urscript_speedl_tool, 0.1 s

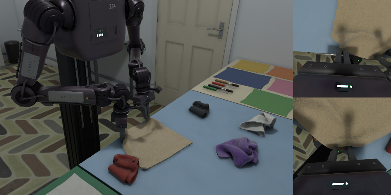R -95 630 883, 0 100 0, 4 0 -100, 30. L 11 601 1003, 14 98 -11, -61 -1 -79, 4. Base. Camera 1425, 1 45 90, 100 -2 0

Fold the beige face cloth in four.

speedl(in_tool([0.000, 0.000, 0.000, 0.00, 0.00, 0.00]), a=5) # right
rq_move(195) # right
speedl(in_tool([0.000, 0.000, 0.000, 0.00, 0.00, 0.00]), a=5) # left
rq_move(255) # left
set_base([0.000, 0.000, 0.00])
